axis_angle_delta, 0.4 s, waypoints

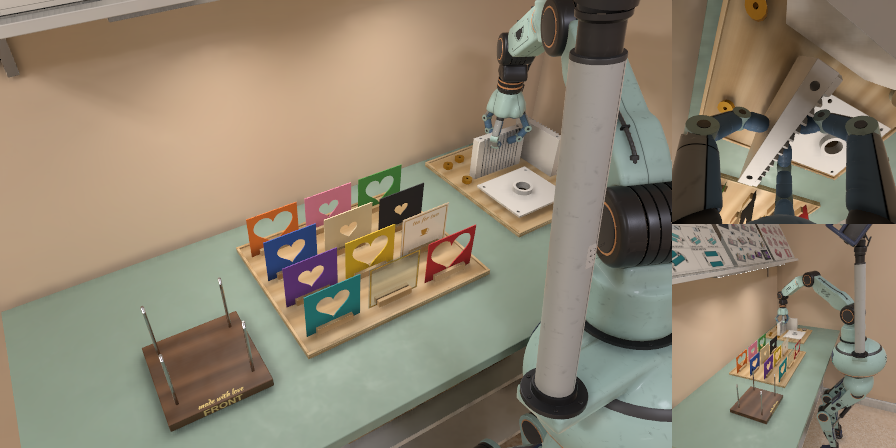R 547 -289 93, 0 0 -100, -100 2 0, 31, tips 0 -26 133, 19 11 133, -20 12 133. Base. Camera -386 692 876, 69 -36 -62, -49 -87 -4

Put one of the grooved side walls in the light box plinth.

position: 0.0 0.0 0.0; gripper: 2.0; thumb: 0.0 0.6 -0.2; index: -0.8 -0.5 -0.4; middle: 0.7 -0.5 -0.4
